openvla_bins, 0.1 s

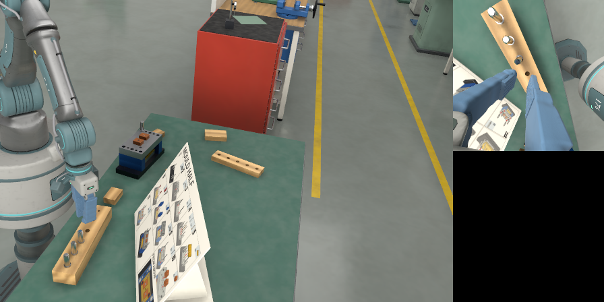R -391 168 1186, -10 83 54, -66 -47 59, 23. Base. Camera 924, 11 -84 -53

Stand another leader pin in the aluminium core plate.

127 132 123 128 127 127 66 128 128 128
